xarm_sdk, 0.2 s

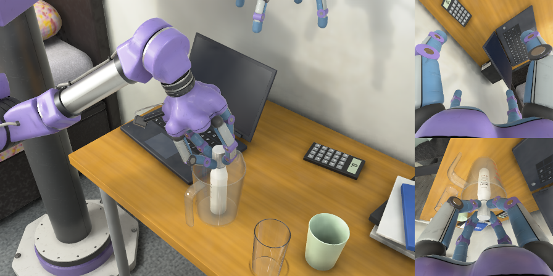R 638 -336 180, 40 6 -92, 52 81 28, 25, tips 0 -22 179, 22 0 179, 0 23 179, -23 0 179. L 738 -6 374, 0 0 -100, -43 -90 0, 195, tips 0 110 179, 110 0 179, 0 -110 179, -110 0 179. Camera 712 -975 742, -12 77 -63, 99 16 1
right.set_servo_cartesian([638.0, -335.9, 179.8, 163.0, 16.7, 142.6])
right.set_gripper_position(110)
right.move_thumb(0.0, -21.8, 178.8)
right.move_index(22.2, -0.2, 178.5)
right.move_middle(0.3, 23.1, 178.6)
right.move_ring(-22.7, -0.2, 178.6)
left.set_servo_cartesian([737.7, -5.7, 374.5, -179.9, -0.1, -25.4])
left.set_gripper_position(850)
left.move_thumb(0.0, 109.8, 178.8)
left.move_index(109.9, 0.0, 178.8)
left.move_middle(0.0, -109.9, 178.8)
left.move_ring(-109.9, 0.0, 178.8)

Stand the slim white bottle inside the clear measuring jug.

right.set_servo_cartesian([637.0, -336.1, 178.2, 163.0, 16.9, 142.5])
right.set_gripper_position(45)
right.move_thumb(0.0, -8.3, 171.8)
right.move_index(3.3, -0.1, 167.7)
right.move_middle(-1.5, 4.2, 168.7)
right.move_ring(-3.7, -0.2, 167.9)
left.set_servo_cartesian([737.6, -5.9, 374.5, -179.9, -0.1, -25.4])
